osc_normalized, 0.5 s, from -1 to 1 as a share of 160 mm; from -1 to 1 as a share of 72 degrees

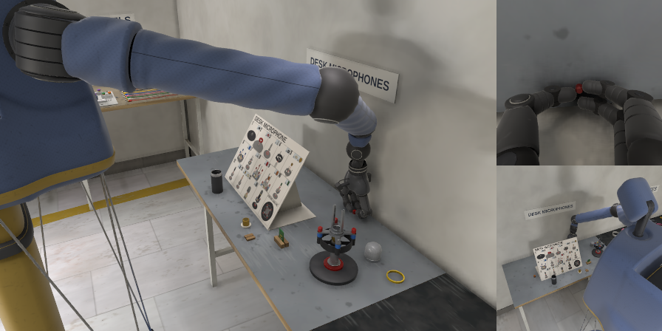R 917 -342 3, 13 2 -99, 29 95 6, 5, tips 0 -16 159, 15 14 160, -15 8 160. Base. Camera -54 -1106 797, 49 74 -45, 82 -57 -3

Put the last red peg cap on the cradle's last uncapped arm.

[0.000, 0.000, 0.000, 0.000, 0.000, 0.000, 1.00, 0.000, 0.025, -0.009, 0.000, -0.024, -0.009, 0.000, -0.024, -0.006, 0.000, 0.000, 0.000]
